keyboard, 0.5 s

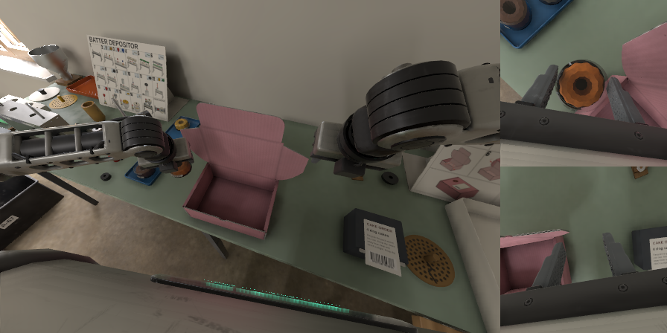R 169 282 222, 11 90 43, 97 0 -26, 50. L -214 402 311, -12 90 42, 96 0 27, 66. Base. Head 9 54. Camera 537, 0 81 59, 100 0 0

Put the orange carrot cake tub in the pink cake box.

L> d113 f3 s27 e1 x5
